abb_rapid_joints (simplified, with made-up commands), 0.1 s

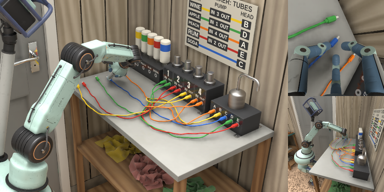R joints -15 21 78 48 63 -36, 545 322 46, 0 74 -68, 87 33 36, 27, tips 0 -21 146, 18 11 146, -19 11 146. Torso joints 25. Base. Camera -453 -1343 975, 51 71 -48, 82 -58 1
MoveAbsJ [-15.5,20.6,78.4,48.4,62.9,-36.3], v10, fine, tool0;
g_MoveTo 26.6;
Set_thumb [0.0,-21.1,146.2];
Set_index [18.0,10.9,146.2];
Set_middle [-18.7,10.8,146.2];
Set_torso [25.0];
Set_base [0.0,0.0,0.0];

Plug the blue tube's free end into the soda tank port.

MoveAbsJ [-15.7,20.7,78.5,48.4,62.6,-36.1], v10, fine, tool0;
g_MoveTo 26.7;
Set_thumb [0.0,-21.6,146.0];
Set_index [18.1,10.9,146.1];
Set_middle [-18.8,10.9,146.1];
Set_base [0.1,-0.1,0.0];
